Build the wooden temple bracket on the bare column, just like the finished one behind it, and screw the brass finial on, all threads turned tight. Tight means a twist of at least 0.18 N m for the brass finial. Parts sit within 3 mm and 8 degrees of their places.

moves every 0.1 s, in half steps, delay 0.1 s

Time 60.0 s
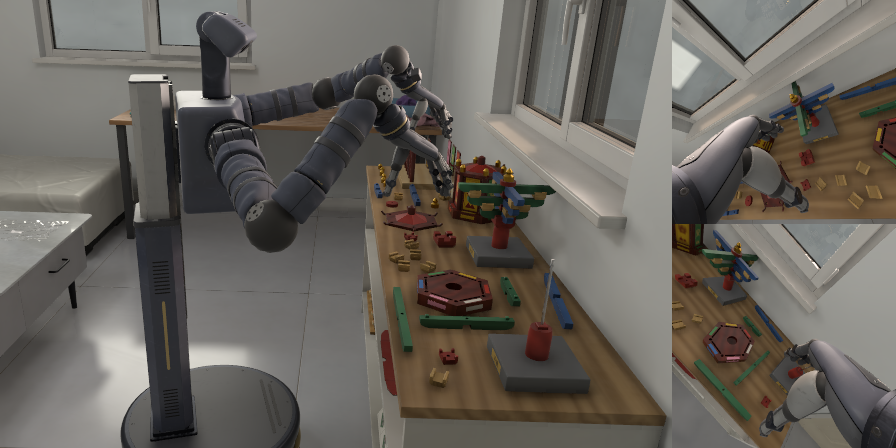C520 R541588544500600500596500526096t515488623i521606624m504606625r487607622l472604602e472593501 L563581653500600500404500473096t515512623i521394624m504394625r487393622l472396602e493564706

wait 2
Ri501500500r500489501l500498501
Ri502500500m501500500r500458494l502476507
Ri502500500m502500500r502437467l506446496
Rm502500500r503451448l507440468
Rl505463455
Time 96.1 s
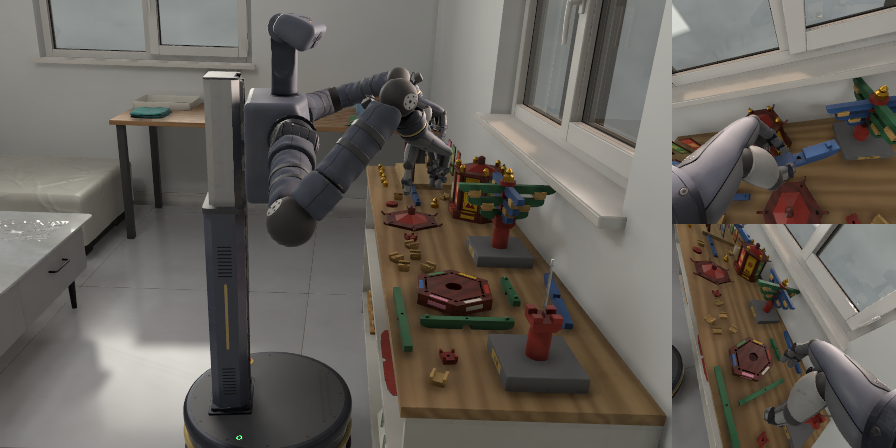C520 R546589558500600501577500564073t515503624i524591626m506591626r490540566l478539559e479596515 L582595715512592463405500469005t515468624i516440625m507455563r490458556l478459551e505579780

L534452416500494500500e585464443
L531458421500494500500e574468443
L525474434500496500500e559480449
L521488450500496498500e539484462
L510496474e521490477
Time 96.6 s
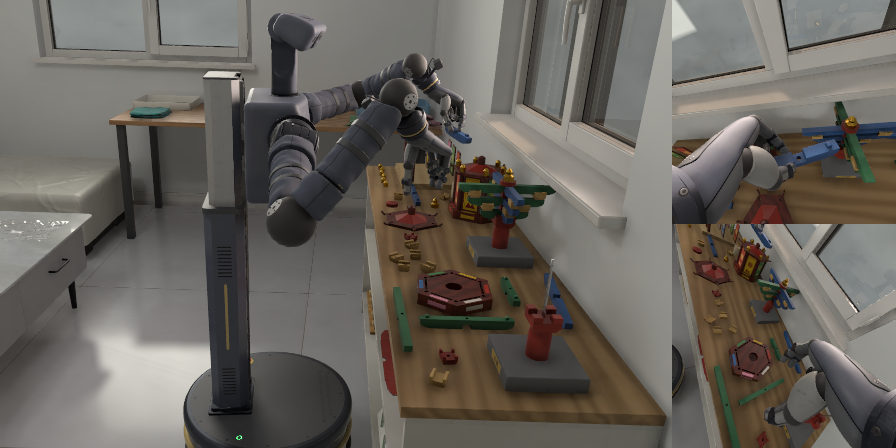C520 R546589558500600501577500564073t515503624i524591626m506591626r490540566l478539559e479596515 L591584694514592464407500464005t515468624i516440625m507455563r490458556l478459551e523571766

L503498492
hold
L498500502
hold
hold
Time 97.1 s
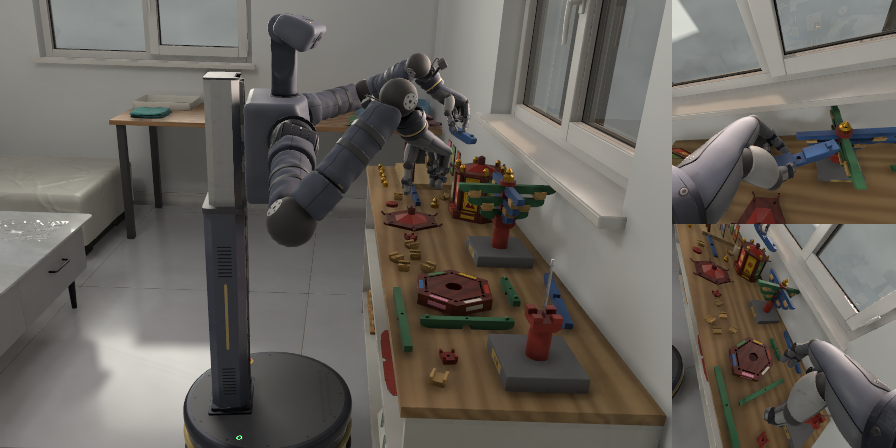C520 R546589558500600501577500564073t515503624i524591626m506591626r490540566l478539559e480596515 L592584692515592464407500463005t515468624i516440625m507455563r490458556l478459551e524571765

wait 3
L498500502
hold
hold
L500500500
hold
B500500497
B500500491
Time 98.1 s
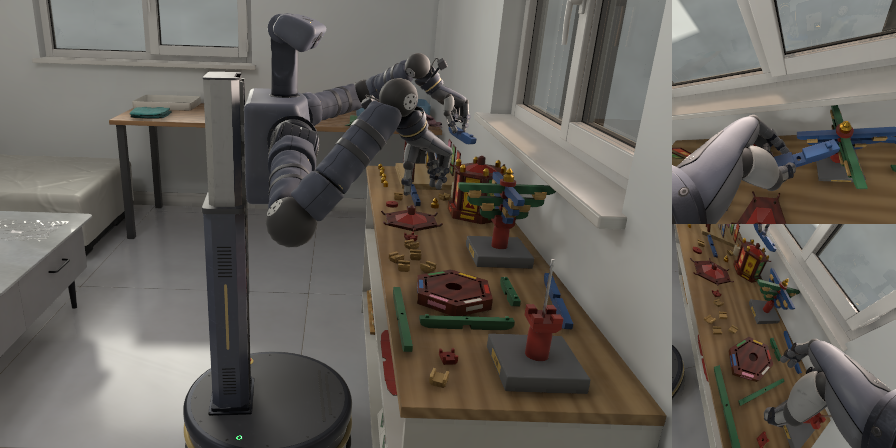C520 R546589558500600501577500563073t515503624i524591626m506591626r490540566l478539559e479596515 L592584692515592464407500463005t515468624i516440625m507455563r490458556l478459551e524571765

B500500481
B500500471
L499500496 B500500462
R497500496 B500500454
B500500447
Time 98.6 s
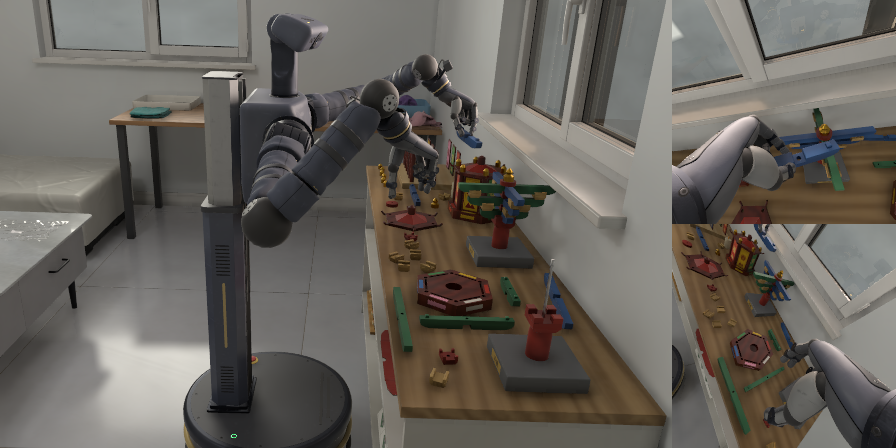C520 R534589547500600501584500554073t515503624i524591626m506591626r490540566l478539559e463596512 L596584675510592462403500475005t515468624i516440625m507455563r490458556l478459551e537571756

L499498498 B500500440
B500500434
B500500428
B500500424
B500500422
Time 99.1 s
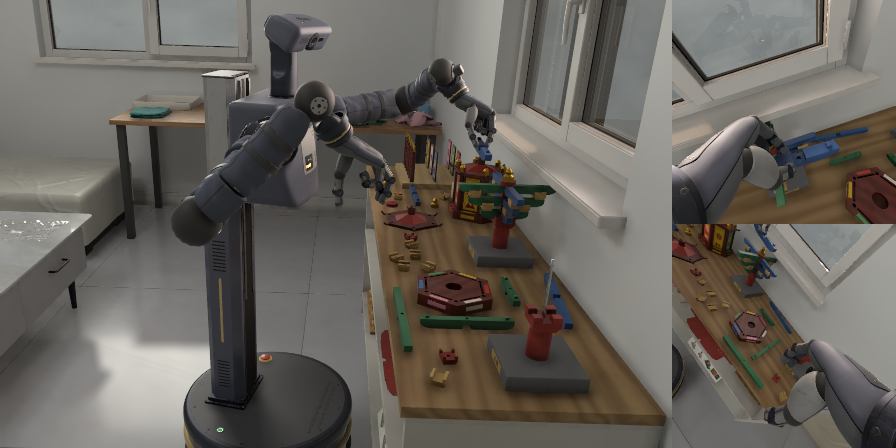C520 R505589529500600501595500530073t515503624i524591626m506591626r490540566l478539559e427596514 L597584637500592461400500500005t515468624i516440625m507455563r490458556l478459551e561571731

L500500500 B500500421
R498500501 B500500420
B500500421
B500500423
Lt502487496r500499499l500499500 B500500426
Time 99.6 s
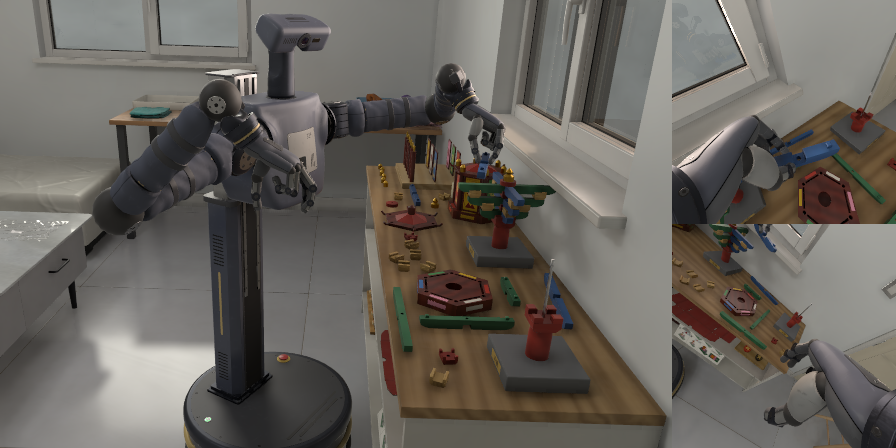C520 R467589519501600501600499501073t515503624i524591626m506591626r490540566l478539559e388597528 L587584595489592463405500530005t515468624i516440625m507455563r490458556l478459551e581571695

B500500430
B500500436
B500500443
B500500450
L501498503 B500500458
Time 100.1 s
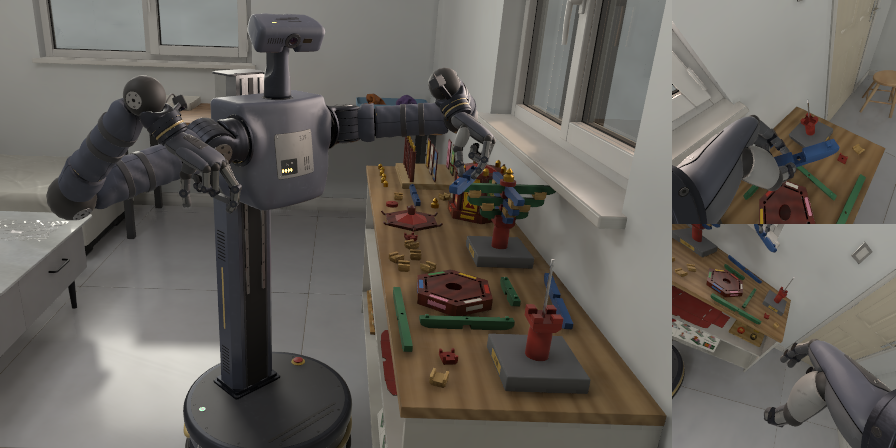C520 R436589520501600500597499477073t515503624i524591626m506591626r490540566l478539559e361597547 L570584565480592466414500551005t516468624i516440625m507455563r490457556l478458551e587571663

R502498501 B500500467
B500500476
R503500499 L504500502 B500500486
R504500500 L503500504 B500500495
L503500503
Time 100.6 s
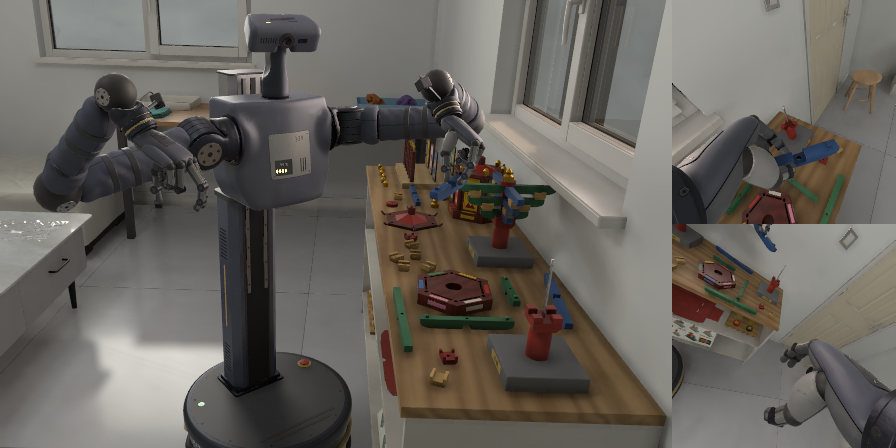C520 R426589521501600500595499470073t515503624i524591626m506591626r490540566l478539559e353596554 L563584556478592468419501558005t516468624i516440625m507455563r490457556l478458551e588571653

hold
L500500500
hold
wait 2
L522502481500496500500
L544506461500488500500
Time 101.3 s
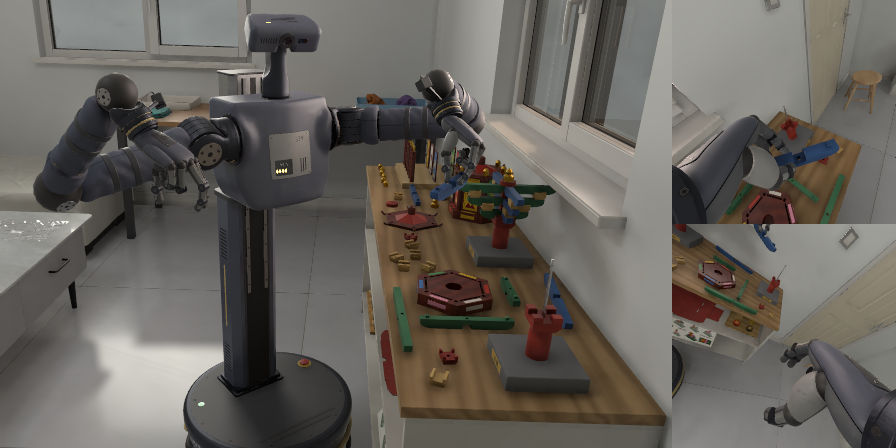C520 R426589521501600500595500470073t515503624i524591626m506591626r490540566l478539559e354596554 L564584556478592468418501558005t516468624i516440625m507455563r490457556l478458551e588571652

L561514444499478502500
L570520433497470501500
L574522430497466501500
L575522431497464501500e477496439
L575524431498464499500e473494439
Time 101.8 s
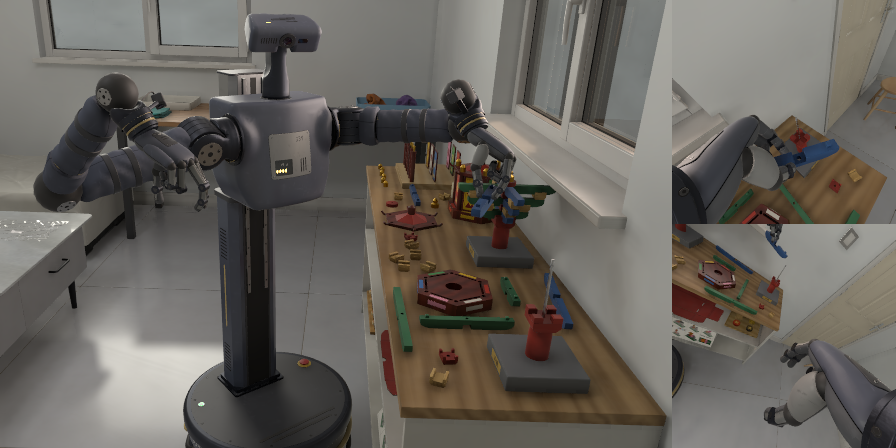C520 R426589521501600500595500470073t515503624i524591626m506591626r490540566l478539559e354596554 L582589539485591462407499536005t516468624i516440625m507455563r490457556l478458551e584572639

L575526433496464498500e468498435
L570530433496466498500
L565534440498468499500
L549538454498474499500
L534536469496484498500
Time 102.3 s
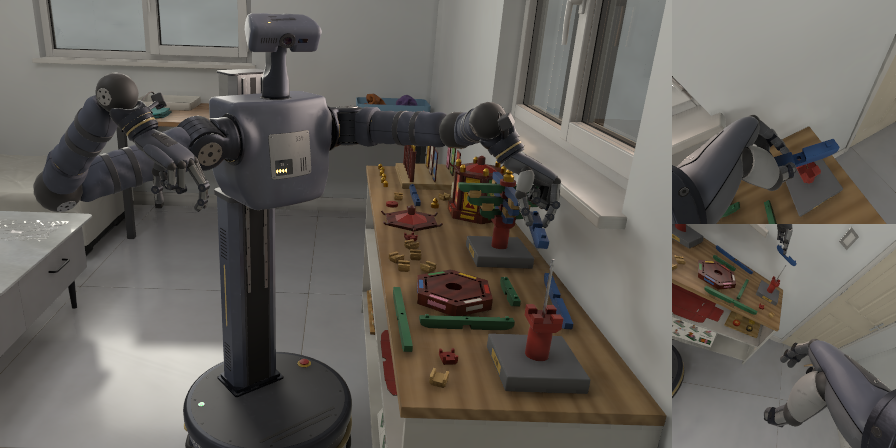C520 R426589521501600500595500470073t515503624i524591626m506591626r490540566l478539559e354596554 L602597522497591459400499506005t516468624i516440625m507455563r490457556l478458551e574573621

L517522486498492499500
hold
L500498500
hold
hold
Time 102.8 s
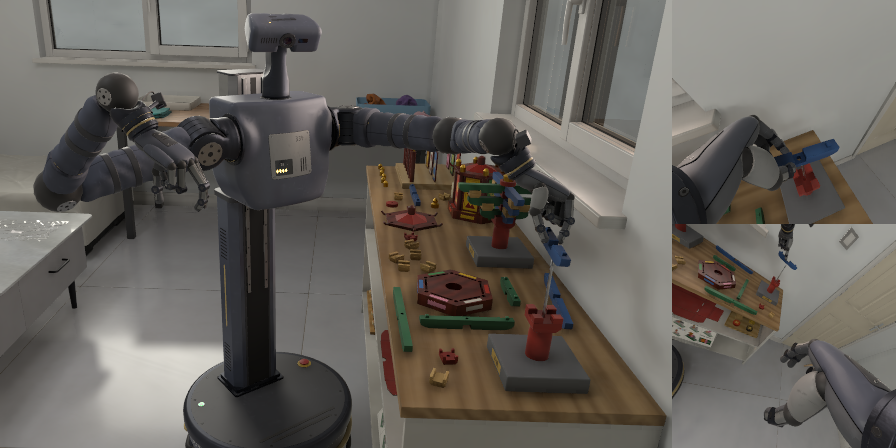C520 R426589521501600500595500470073t515503624i524591626m506591626r490540566l478539559e354596554 L605601519499591458400500501005t516468624i516440625m507455563r490457556l478458551e572575618

hold
hold
L498504499495496498500
L498508499489492495500
L498510499489494495500
L498508499493496497500
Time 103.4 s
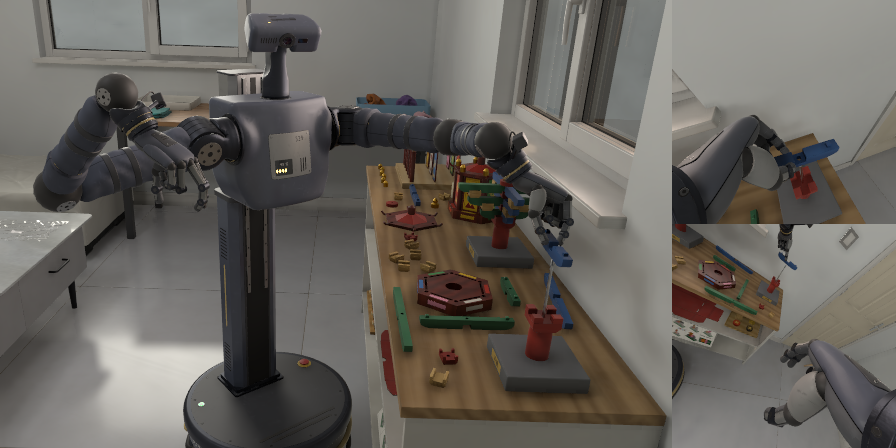C520 R426589521501600500595500470073t515503624i524591626m506591626r490540566l478539559e354596554 L605602518504588453400503497005t516468624i516440625m507455563r490457556l478458551e573576620

L498508499
L500508500
L500510500
L500512500
hold
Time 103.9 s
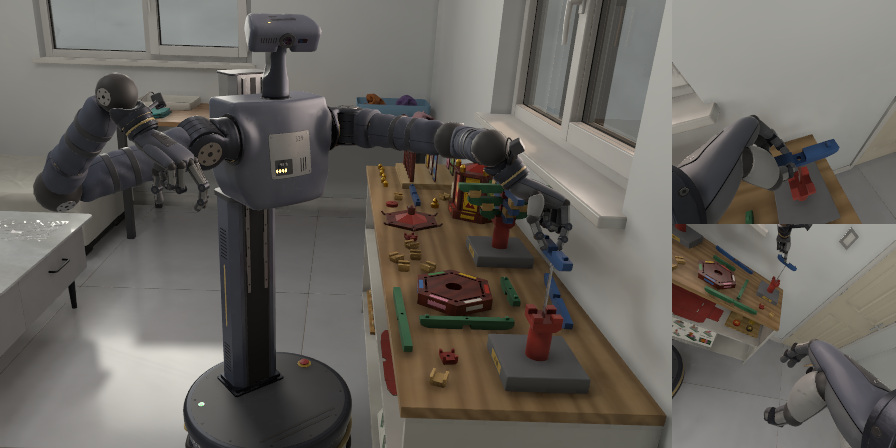C520 R426589521501600500595500470073t515503624i524591626m506591626r490540566l478539559e354596554 L605605518504587452400503496005t516468624i516440625m507455563r490457556l478458551e573578620

hold
hold
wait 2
L499502502
L498504504497500501500
L498506504
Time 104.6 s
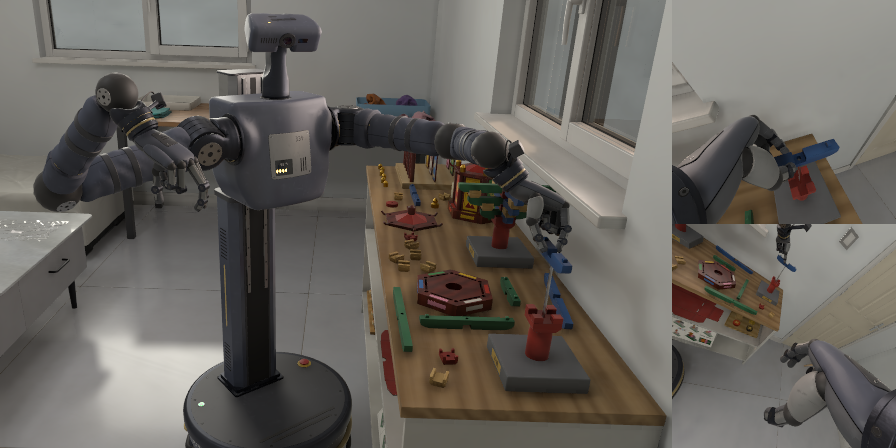C520 R426589521501600500595500470073t515503624i524591626m506591626r490540566l478539559e354596554 L604606518504587451400503496005t516468624i516440625m507455563r490457556l478458551e574579621

L499508502500500500500
L500510500
L500512500
hold
hold
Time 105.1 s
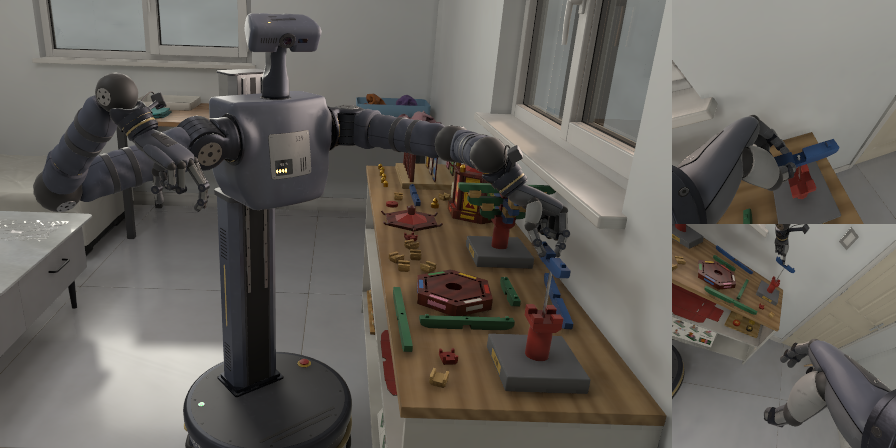C520 R426589521501600500595500470073t515503624i524591626m506591626r490540566l478539559e354596554 L604608518504587451400503496005t516468624i516440625m507455563r490457556l478458551e574580621

hold
hold
L500500500
hold
hold
hold
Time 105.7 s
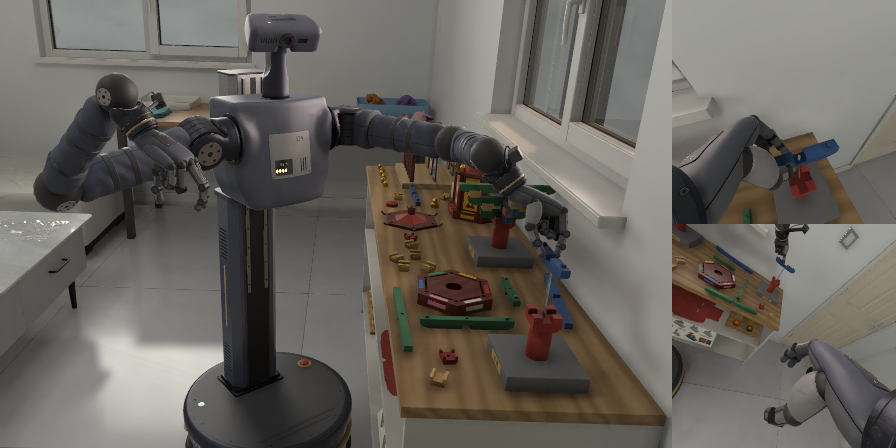C520 R426589521501600500595500470073t515503624i524591626m506591626r490540566l478539559e354596554 L604608518504587451400503496005t516468624i516440625m507455563r490457556l478458551e574580621

L500516500e503500499
L501536498
L503552499
L502562501
L499566502
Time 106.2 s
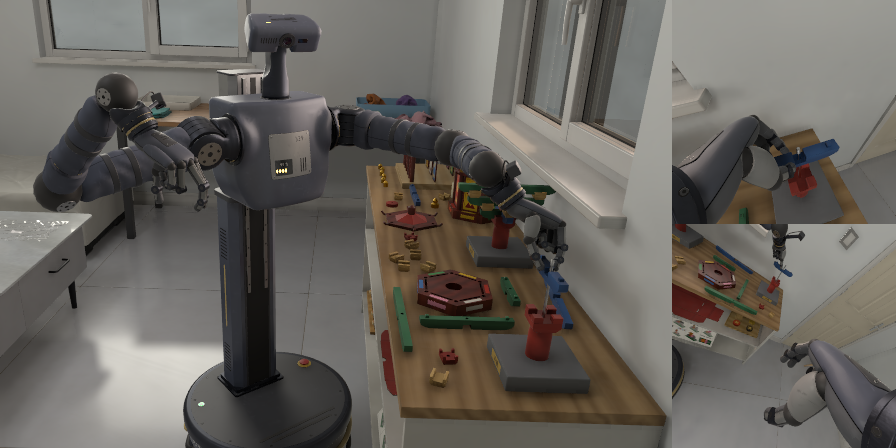C520 R426589521501600500595500470073t515503624i524591626m506591626r490540566l478539559e354596554 L605619518504587451400503496005t516468624i516440625m507455563r490457556l478458551e574585621

L499564502
L500554500
L500542500e498514499
L500530500
L502520501
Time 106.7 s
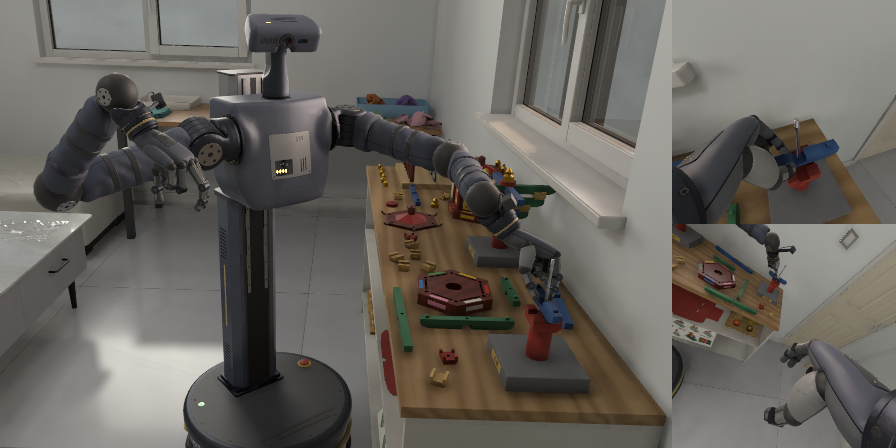C520 R426589521501600500595500470073t515503624i524591626m506591626r490540566l478539559e354596554 L605633518504587451400503496005t516468624i516440625m507455563r490457556l478458551e574591622

L499514502
L499510502
L500506500
hold
hold
hold
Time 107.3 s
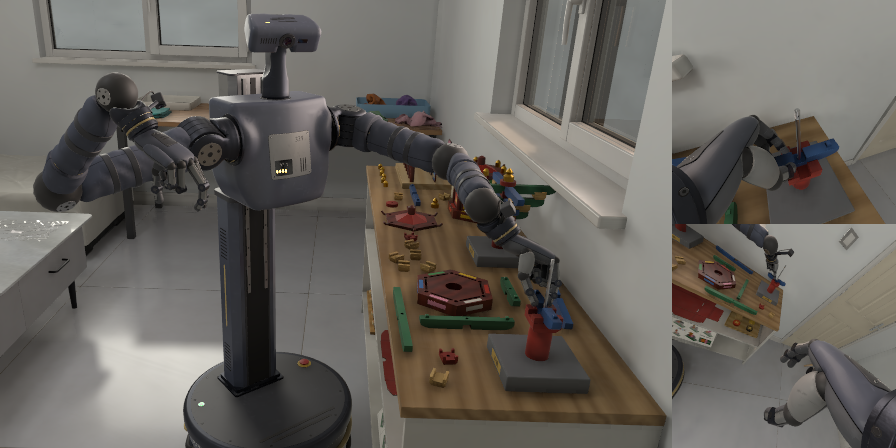C520 R426589521501600500595499470073t515503624i524591626m506591626r490540566l478539559e354596554 L605635518504587451400503496005t516467624i516440625m507455563r490457556l478458551e573592622

hold
Lt500494498i501507498
L500504500t499500500i500501500
Lt500502500i500499500
Lt500503500i500498500
L500502500t500504500i500497499
L499496502t499509501i499492500m500500502r500501502l500501501
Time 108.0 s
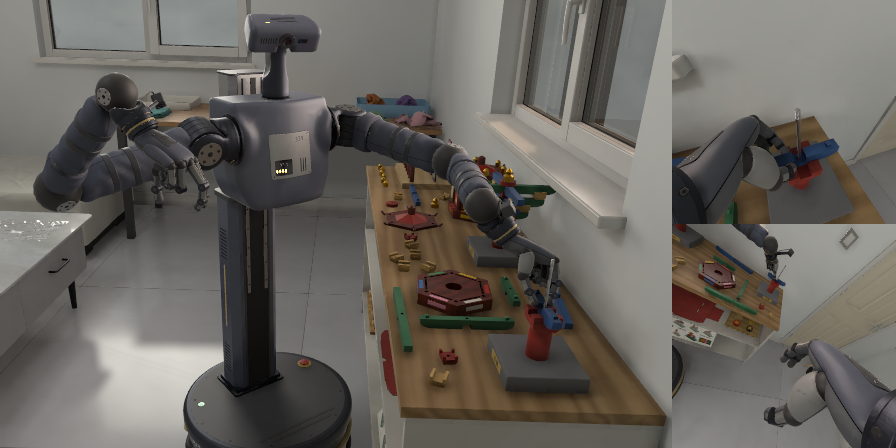C520 R426589521501600500595499470073t515503624i524591626m506591626r490540566l478539559e354596554 L605635518504587451400503496008t517469624i515437625m507455563r490457556l478458551e573592622

L497478516502504501500t499511501i500490500m500503504r500503503l501502505
L495456535504512502500t499508500i500494500m500501509r500502506l500501503
L494448561506522501500t499502500m500501507r500501504l501502505
L490448579509530500500m500499506l501501504e552470589
L488452589512534499500r500500502
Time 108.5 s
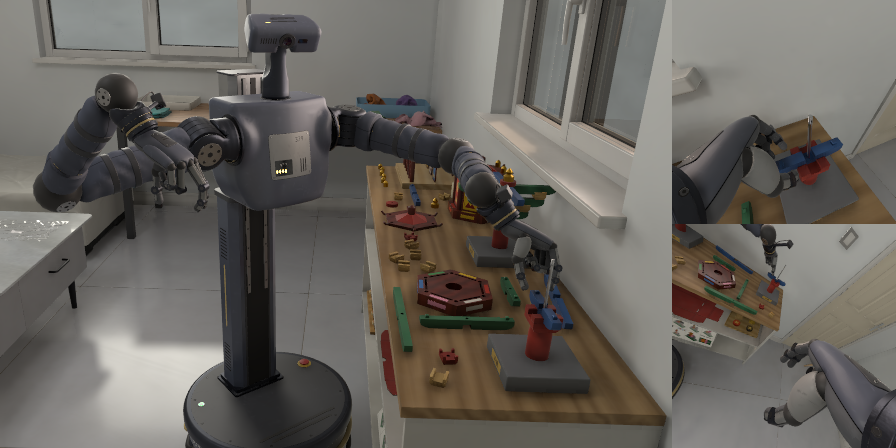C520 R426589521501600500595499470073t515503624i524591626m506591626r490540566l478539559e354596554 L603626528498589454400502508021t515479624i515428625m507457571r490460561l478460556e583587636

L486458593513536500500m500499502r500500502l500500502
L486462593512536499500r500500502
L485464594512536497500r500500502l500500501
L485464594512536497500r500500502
L485466594512536497500r500500502e510478595
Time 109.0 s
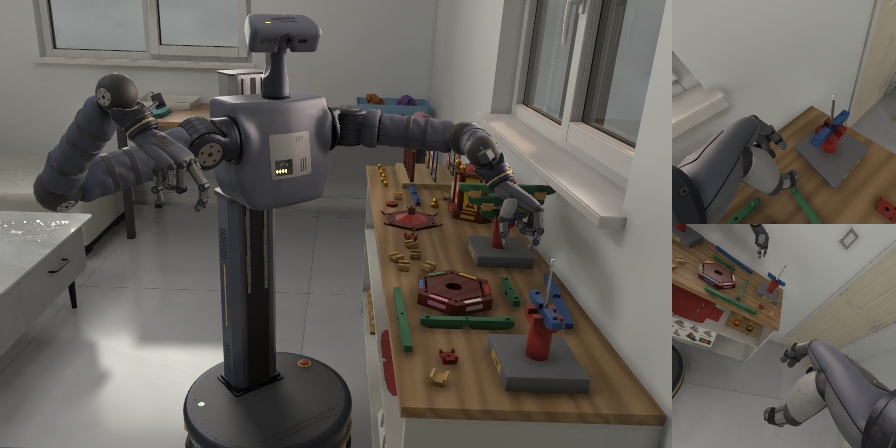C520 R426589521501600500595500470073t515503624i524591626m506591626r490540566l478539559e354596554 L599615554488593467408502540021t515478624i515428625m507456574r490460564l478461559e590582663

L485468596511536496500e504480597
L485468596511536496500e496484595
L485470596511536494500
L485470596510536493500
L483472595510536493500
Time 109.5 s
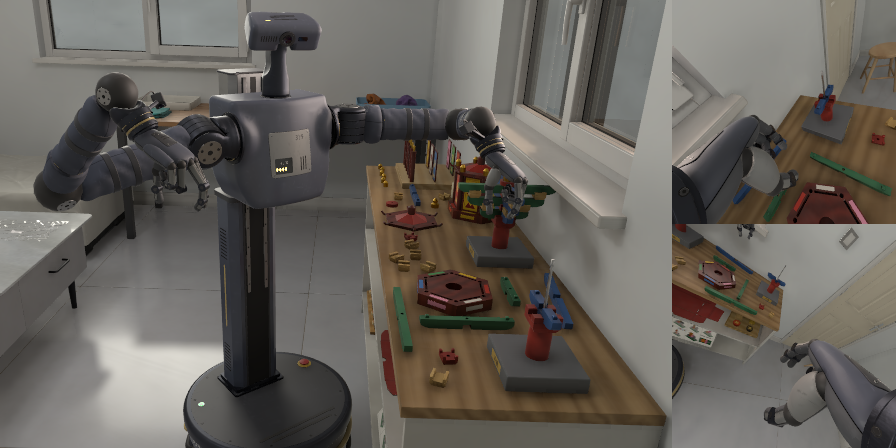C520 R426589521501600500595500470073t515503624i524591626m506591626r490540566l478539559e354596554 L594607581484597481427502568021t515478624i515428625m507456574r490460566l478461559e589578688

L483470595508536493500
L485470596508536493500
L485470596508536493500
L485472596506536492500
L482472597507534490500
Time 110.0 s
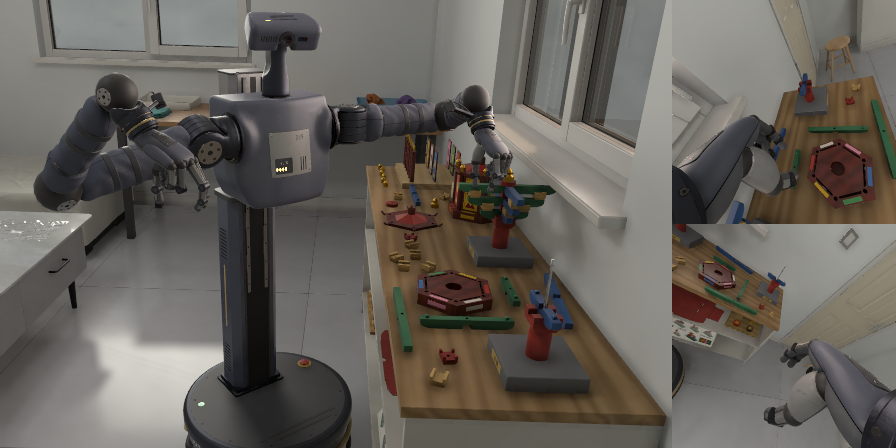C520 R426589521501600500595500470073t515503624i524591626m506591626r490540566l478539559e354596554 L590599607488599492453501588021t515478624i515428625m507456574r490460566l478461559e580577711

L482470597507534490500e456508568
L484472598504536491500e456510563
L485474596504536491500e455512561
L485474590504532491500e454512552
L487480577503524493500e459512541
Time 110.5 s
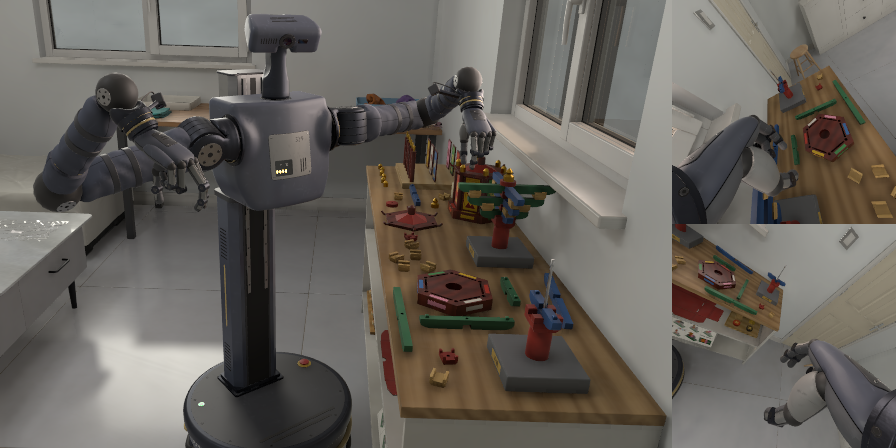C520 R426589521501600500595500470073t515503624i524591626m506591626r490540566l478539559e354596554 L585592634497600499483500599021t515478624i515428625m507456574r490460566l478461559e567580729

L490486559502516496500e466514531
L494494532e484504517
Le494500504
hold
hold
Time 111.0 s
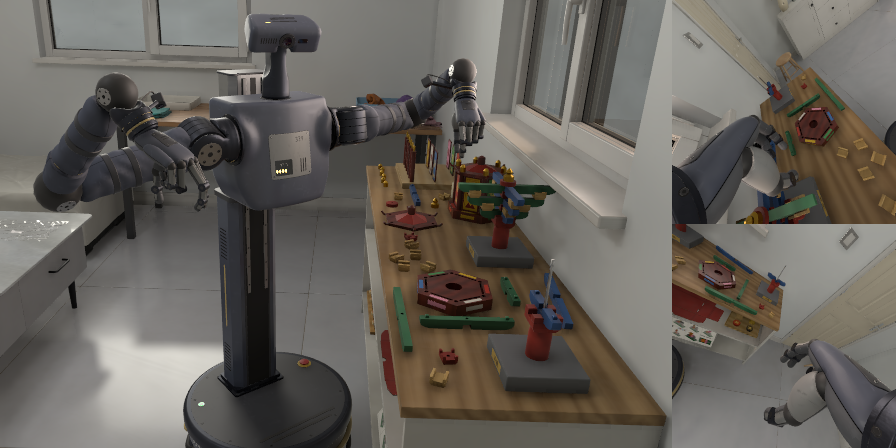C520 R426589521501600500595500470073t515503624i524591626m506591626r490540566l478539559e354596554 L584590645500600500493500600021t515478624i515428625m507456574r490460566l478461559e562581733

hold
B500500505
B500500513
L502500501 B500500523
R502500501 B500500532
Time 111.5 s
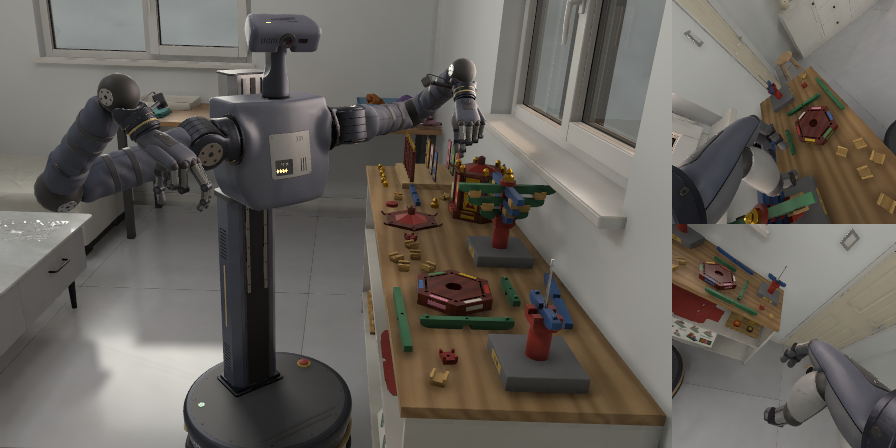C520 R429589521501600500596499472073t515503624i524591626m506591626r490540566l478539559e357596550 L584590648500600500491500600021t515478624i515428625m507456574r490460566l478461559e560581737

L501500503 B500500540
R502500501 B500500548
L499500502 B500500555
B500500561
B500500567
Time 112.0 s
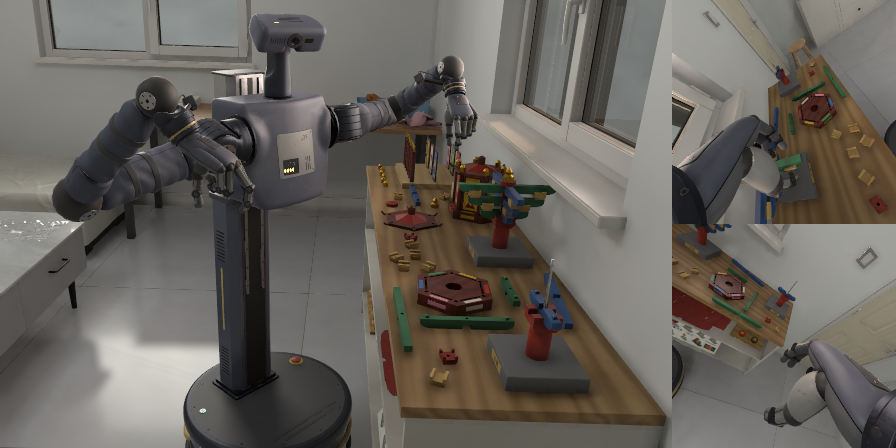C520 R453589519501600500599499489073t515503624i524591626m506591626r490540566l478539559e378596534 L582590671499600500473500596021t515478624i515428625m507456574r490460566l478461559e541581756

R503498500 L500500503 B500500572
B500500576
B500500578
B500500580
B500500581
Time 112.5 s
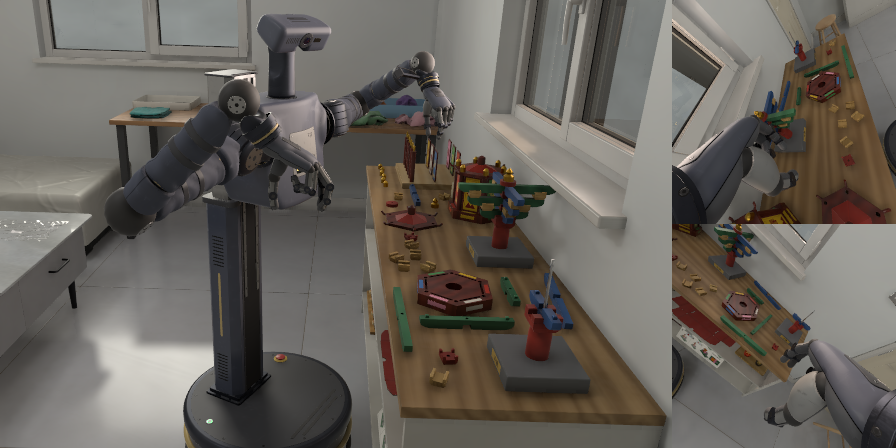C520 R490589524500600501598500518073t515503624i524591626m506591626r490540566l478539559e414596517 L571590707499600500447500585021t515478624i515428625m507456574r490460566l478461559e507581776

B500500581
B500500579
B500500576
B500500572
B500500568
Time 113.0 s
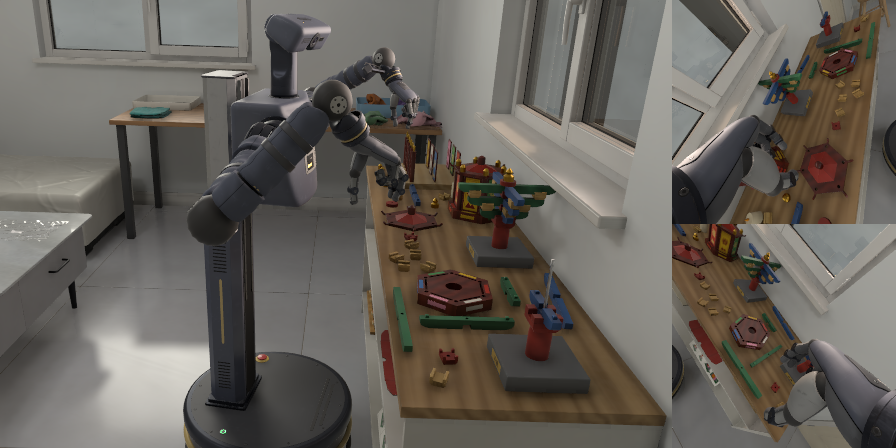C520 R526589541500600501589500546073t515503624i524591626m506591626r490540566l478539559e455596512 L549590739500600500424500565021t515478624i515428625m507456574r490460566l478461559e467581787

B500500562
B500500556
R498500499 B500500549
L502500498 B500500541
B500500532
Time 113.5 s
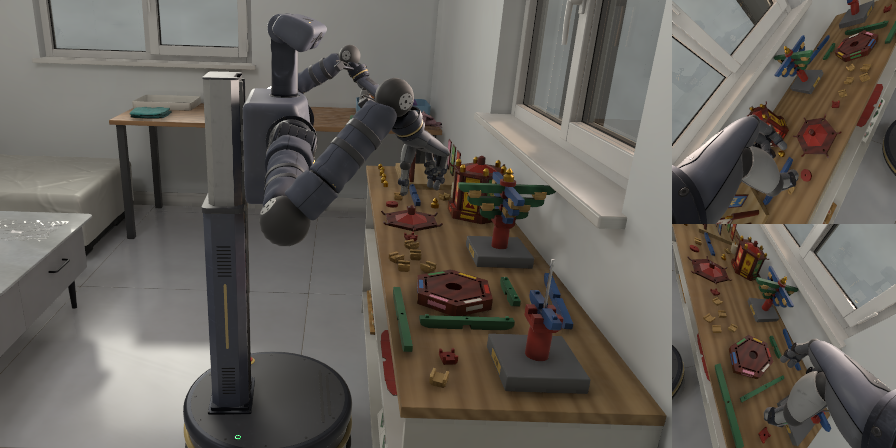C520 R548589559500600501577500564073t515503624i524591626m506591626r490540566l478539559e483596515 L527590758500600500412500547021t515478624i515428625m507456574r490460566l478461559e439581787

B500500524
B500500515
R498500498 L502498498
hold
hold
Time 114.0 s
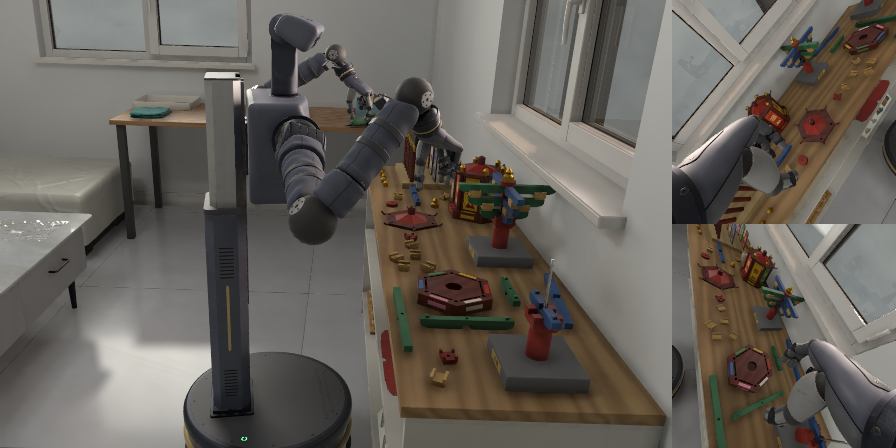C520 R553589565500600501572500569073t515503624i524591626m506591626r490540566l478539559e490596517 L520590762500600500409500542021t515478624i515428625m507456574r490460566l478461559e433581786

hold
R500500500
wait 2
E498501
E483510
E460525
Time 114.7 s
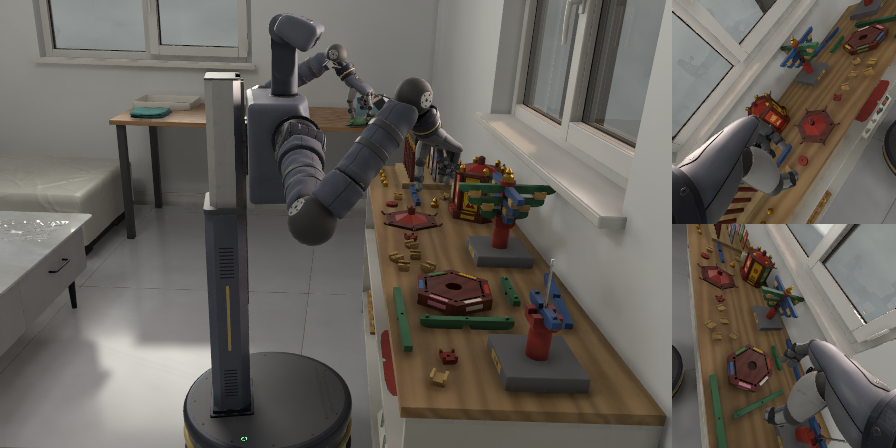C520 R553589565500600501572500569073t515503624i524591626m506591626r490540566l478539559e489596517 L521590762500600500409500542021t515478624i515428625m507456574r490460566l478461559e433581786

E443536
E445534
hold
hold
hold
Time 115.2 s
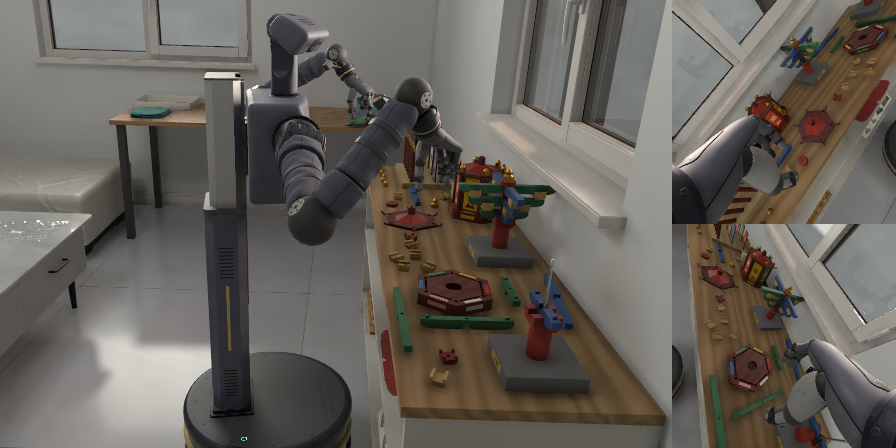C520 R553589565500600501572500569073t515503624i524591626m506591626r490540566l478539559e489596517 L521590762500600500409500542021t515478624i515428625m507456574r490460566l478461559e433581786

hold
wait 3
Rm500499500
Rt500497500i498503500m499489497
Rt500492500i496509500m499472486
Rt500488500i494513499m499458465
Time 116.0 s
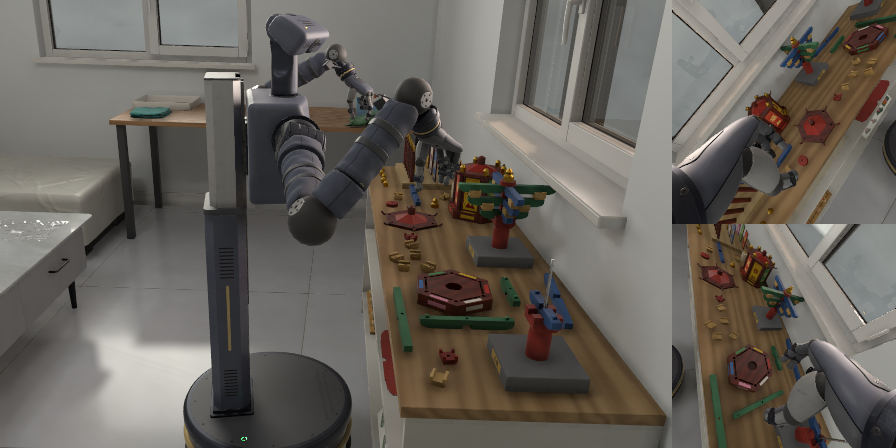C520 R553589565500600501572500569071t515499624i522595626m505576621r490540566l478539559e489596517 L521590762500600500409500542021t515478624i515428625m507456574r490460566l478461559e433581786

Rt500488499i494510498m500469459
Rm501484466
Rm501496484
Ri499501500m501499493
Rm500500498
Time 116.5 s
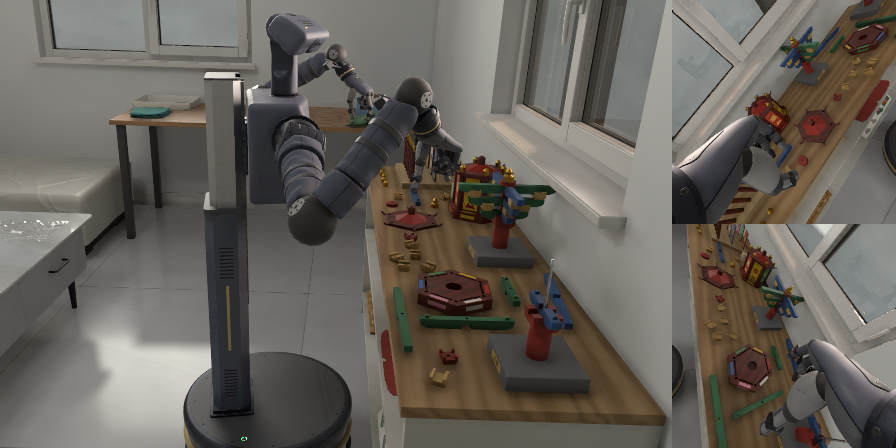C520 R553589565500600501572500569072t515488623i516606624m506544575r490540566l478539559e489596517 L521590762500600500409500542021t515478624i515428625m507456574r490460566l478461559e433581786

R503502501t500508502i499492502
R520514508501504502500t500517501i500488501
R541530516503508503500i500489500
R558550520506516504500t500511500i500493499
R570564525508522506500t500512500i500491500
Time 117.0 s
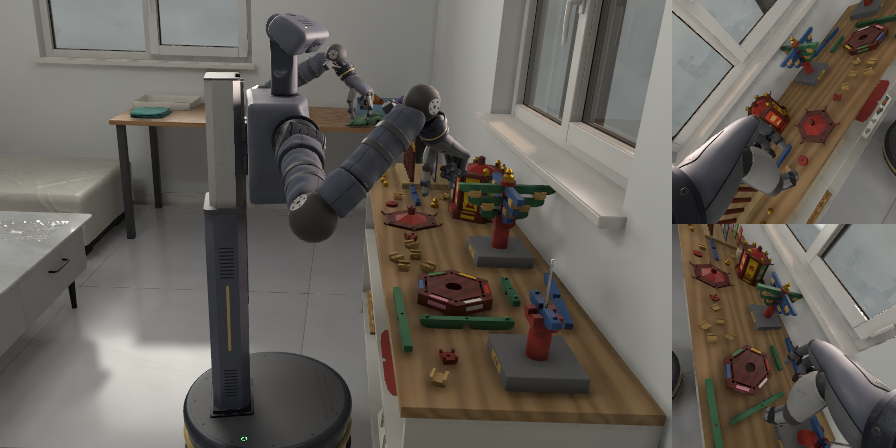C520 R561596568498600503577500564047t515505624i515590625m506544574r490540566l478539559e490594517 L521590762500600500409500542021t515478624i515428625m507456574r490460566l478461559e433581786

R574572525511526507500t500514500i500488500
R574572525513528506500t500511500i500489500
R572574526513528506500t500503500i500491500
R572574526512528504500t500501500
R572574526512530504500t500502500
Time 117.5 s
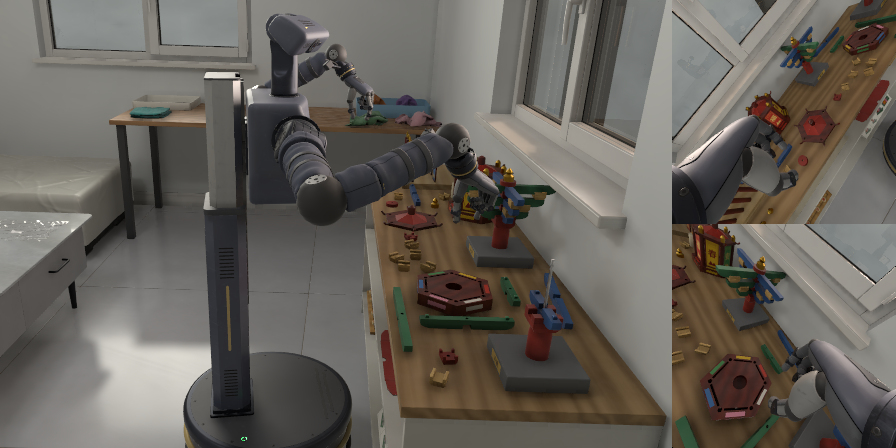C520 R580615575492599515590501543027t515517625i515575626m506544574r490540566l478539559e496582516 L521590762500600500409500542021t515478624i515428625m507456574r490460566l478461559e433581786

R572576526514530504500t500504499i500495499m500500499
R572576526513528502500t500501500i500499500m500499500e563438523
R570576525513528502500e572446532
R568578525515528501500m500500501e579456541
R570578525515530499500e587462551
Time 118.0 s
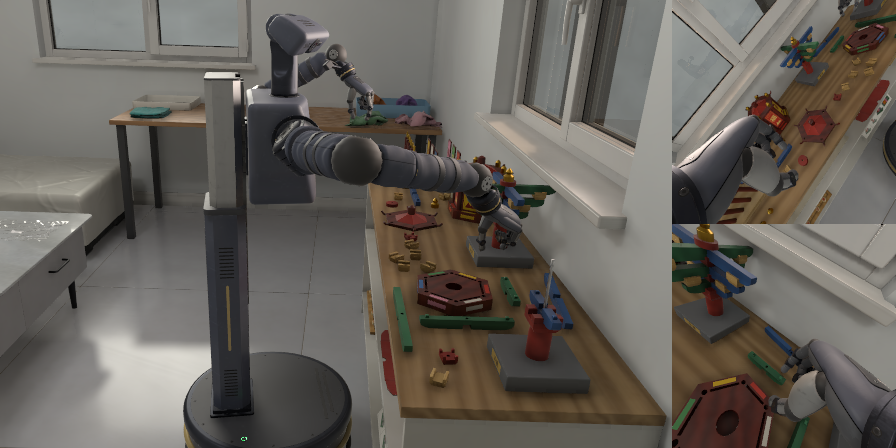C520 R599636583494596529598501518024t515519624i516574626m506543574r490540566l478539559e514565524 L521590762500600500409500542021t515478624i515428625m507456574r490460566l478461559e433581786

R565578522513528500500e590468560
R558576520513526500500e581488557
R544566517510520499500
R530554513508512497500
R516530505504506499500
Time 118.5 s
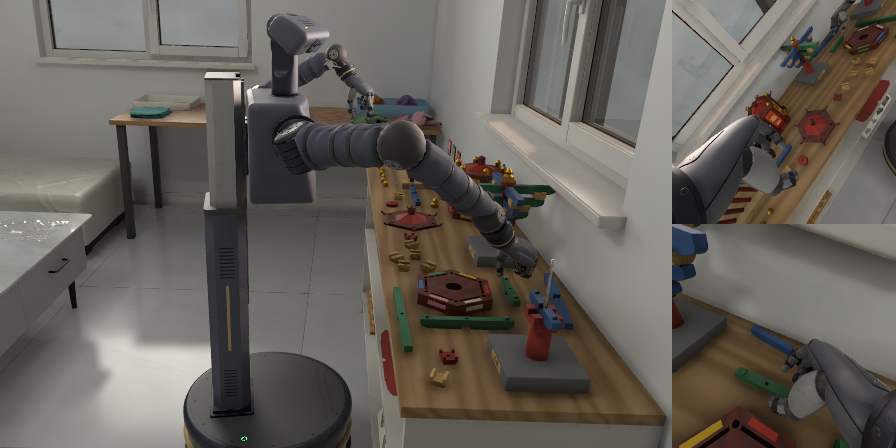C520 R613656589500592538600501499025t515519624i516574626m506543575r490540566l478539559e533565536 L521590762500600500409500542021t515478624i515428625m507456574r490460566l478461559e433581786

R506510500
hold
hold
hold
hold
R504514499500502500500t500506500i500494500e513492514
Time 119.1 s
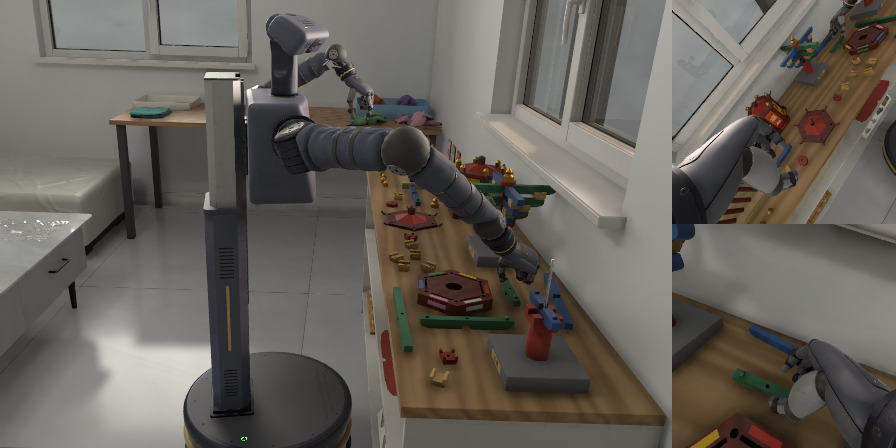C520 R614657589501592539600500498025t515519624i516574626m506543575r490540566l478539559e533566537 L521590762500600500409500542021t515478624i515428625m507456574r490460566l478461559e433581786

R504528499499504498500e524488526
R504526499t500505500i500494500e524488528
R500520500t500505500i500494500e518490521
R498512501t500504500i500494500e514494516
R498508501t500504500i500493500e510498511
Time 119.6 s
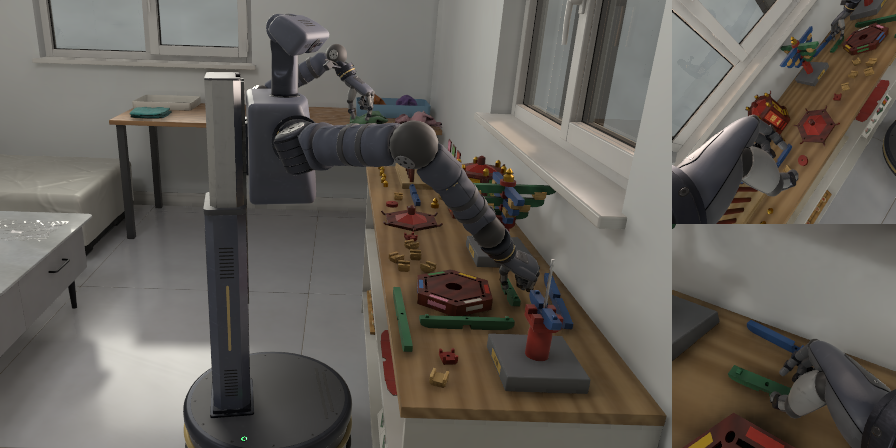C520 R614662588502592538600500496013t515526625i516566626m506543575r490540566l478539559e539563543 L521590762500600500409500542021t515478624i515428625m507456574r490460566l478461559e433581786

R500504500t500505500i500493500e504498505
Ri500493500e504498505
Rt500505500i501493500
Rt500505500i501493499
Rt500505500i501494499
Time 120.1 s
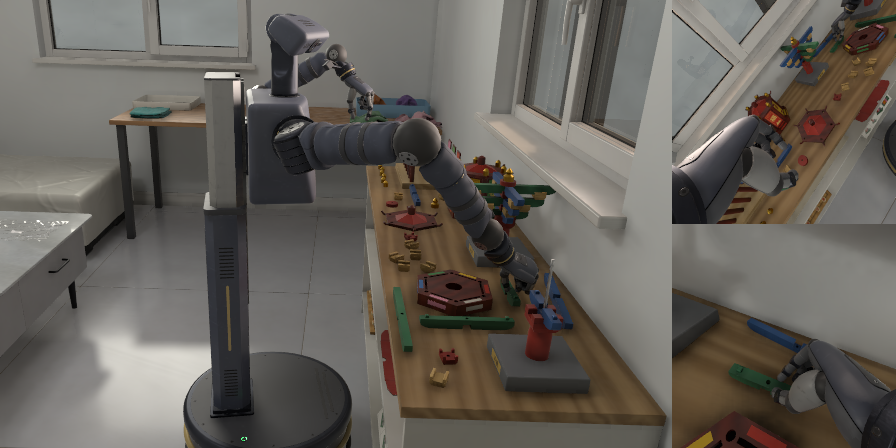C520 R614663588502592538600500496001t515533625i516555626m506543575r490540566l478539559e540563544 L521590762500600500409500542021t515478624i515428625m507456574r490460566l478461559e433581786

R500496500t499497500i499506500
R500484500496498501500t499487500i498519500
R499472503488498502500t500484500i499521500
R499466504484500501500
R499468504481500500500
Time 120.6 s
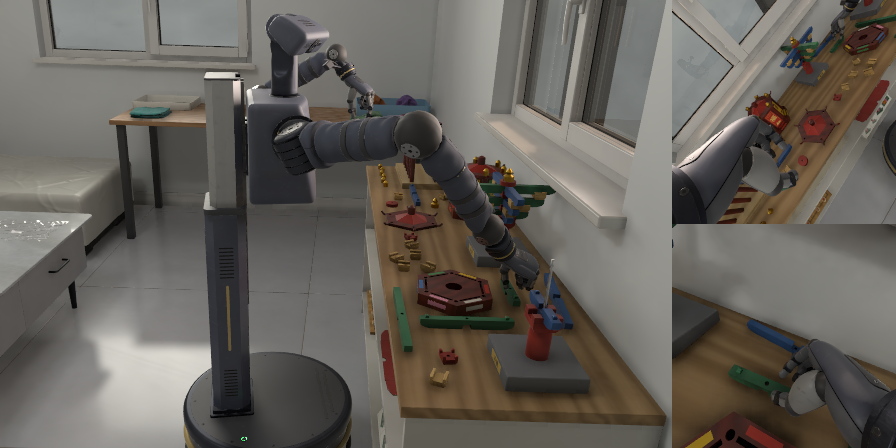C520 R614659588501594533600500497019t515522625i515570626m506544575r490540566l478539559e541554550 L521589762500600500409500542021t515478624i515428625m507456574r490460566l478461559e433581786

R499478504479498501500
R501488502479498501500
R499502503484500501500e514480540
R499510503488500502500
hold
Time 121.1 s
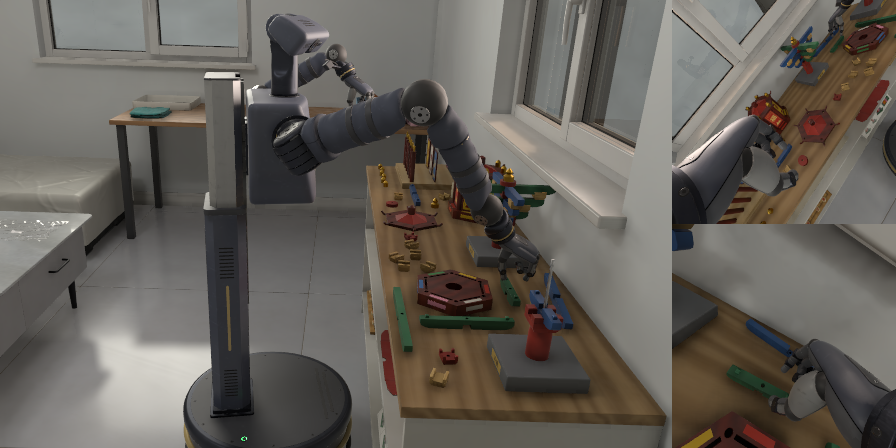C520 R614656589500599517600500497024t515519625i516574626m506544575r490540566l478539559e545546562 L521590762500600500409500542021t515478624i515428625m507456574r490460566l478461559e433581786

hold
hold
hold
hold
R500516500t500506500i500494500
R500530500499502498500e507532483
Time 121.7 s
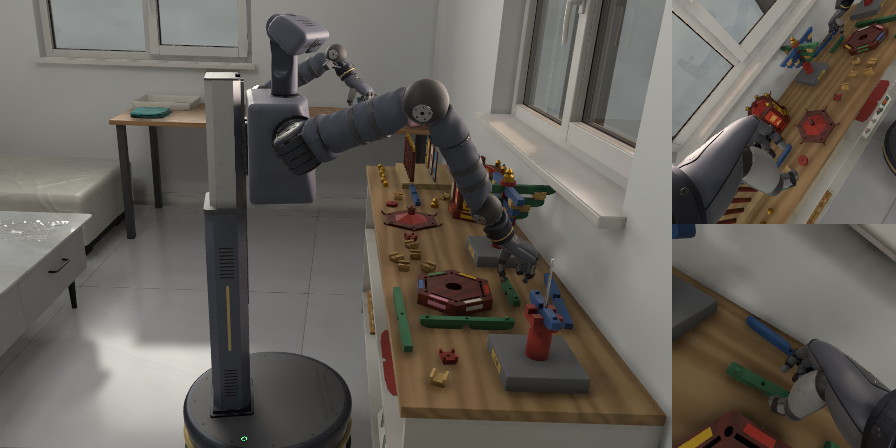C520 R614658589500599516600501497023t515520625i516573626m506543575r490540566l478539559e546547562 L521590762500600500409500542021t515478624i515428625m507456574r490460566l478461559e433581786

R502536499t500506500i500494500e508538480
R502534499t500505500i500494500
R500526500t500505500i500494500
R498516501t500505500i500494500
R498506501t500505500i500493500
